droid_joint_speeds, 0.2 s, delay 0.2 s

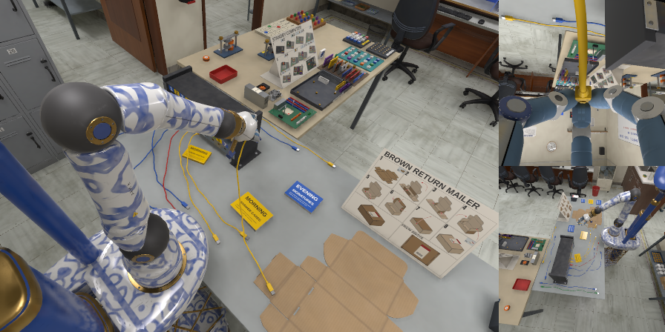R joints 37 -6 42 135 92 9 -156, 526 82 347, 75 18 -64, 9 93 36, 5, tips 0 -13 145, 12 8 145, -4 2 146. Torso joints 587. Base. Camera -3 -323 944, 51 39 -77, 68 -73 8

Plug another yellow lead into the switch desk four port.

[-0.75, 0.65, 0.28, -0.06, 0.05, -1.22, 0.46, 1.00, 0.000, 0.000, 0.000, 0.000, 0.000, 0.000, 0.000, 0.000, 0.000, 0.002, 0.000, 0.000, 0.00]
